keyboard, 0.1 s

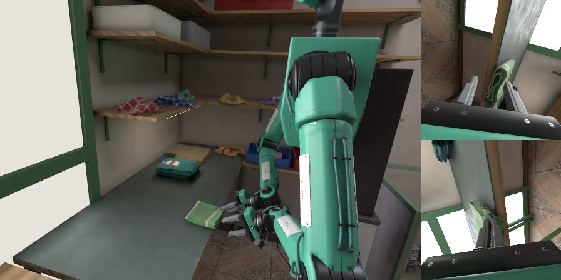R 88 565 879, -85 47 26, 45 89 -12, 3. L 100 565 762, -79 47 39, -46 -88 13, 50. Base. Camera 1387, 1 28 96, 100 -5 0

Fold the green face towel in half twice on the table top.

R> d1 r1 w3
